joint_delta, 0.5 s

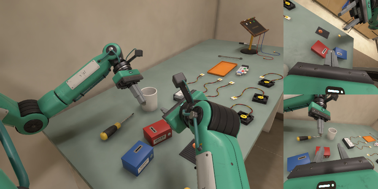R joints 0 39 -4 123 -108 51 -57, 539 -222 1003, 60 70 -39, 79 -44 42, 46. L joints 35 -3 -25 83 -118 100 -41, 571 -91 967, -24 -72 -65, -95 5 30, 1. Torso joints 713. Camera 119 -414 1320, 70 50 -51, 54 -84 -8

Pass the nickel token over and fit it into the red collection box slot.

R500574571483584611685500 L577518361471453517455499
